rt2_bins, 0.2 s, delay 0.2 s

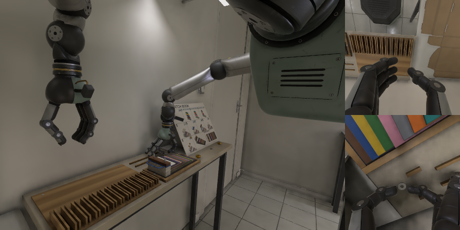R 614 -180 826, 0 0 -100, 39 92 0, 19, tips 0 -19 129, 23 102 130, 0 17 130, -23 103 129. L 484 334 1040, -1 0 -100, -1 100 0, 21, tips 0 20 144, 23 -19 147, 0 -19 147, -23 -18 146. Base. Camera 28 496 1166, 63 -77 -14, -77 -64 5

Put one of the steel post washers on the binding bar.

0 128 128 124 128 128 128 218 128 128 128 128 128 128 128 128 128 128 128 128 128 128 128 128 128 128 211 128 128 128 128 128 128 128 128 128 128 128 128 128 128 128
